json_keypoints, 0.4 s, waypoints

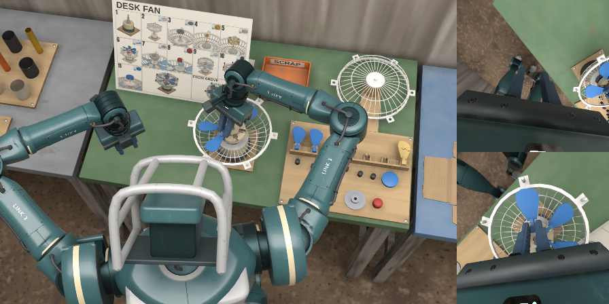R 451 -136 155, -21 25 -94, 75 66 1, 11. L 407 125 228, 1 1 -100, 33 -94 0, 29. Base. Camera -296 -85 1574, 43 -3 -90, -15 -99 -4
{"right": {"points": [476.1, -166.3, 268.4, 438.8, -146.0, 155.1, 462.4, -125.5, 155.3]}, "left": {"points": [405.5, 124.8, 348.1, 414.7, 102.3, 228.0, 398.3, 148.6, 228.2]}, "base": [0.0, 0.0, 0.000]}

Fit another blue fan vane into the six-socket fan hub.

{"right": {"points": [475.7, -167.3, 266.2, 441.9, -143.5, 153.1, 457.2, -130.3, 153.1]}, "left": {"points": [405.6, 124.5, 347.9, 414.8, 102.0, 227.8, 398.4, 148.3, 228.0]}}
